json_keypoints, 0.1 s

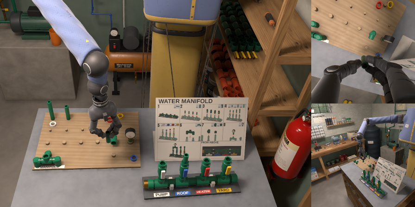R 797 -276 1024, -3 6 -100, -46 89 7, 8, tips 0 -15 176, 15 15 177, -15 16 178. Base. Camera 1747 -44 2092, -73 -3 -68, -8 100 5
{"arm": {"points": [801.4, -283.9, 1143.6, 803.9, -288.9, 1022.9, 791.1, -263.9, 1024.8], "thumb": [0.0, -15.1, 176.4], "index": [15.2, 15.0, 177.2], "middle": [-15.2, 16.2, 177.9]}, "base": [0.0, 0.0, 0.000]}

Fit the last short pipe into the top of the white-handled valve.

{"arm": {"points": [823.9, -237.1, 1156.8, 824.7, -238.4, 1036.4, 815.6, -220.6, 1037.8], "thumb": [0.0, -11.7, 175.1], "index": [15.2, 12.7, 176.3], "middle": [-15.2, 12.8, 176.7]}}
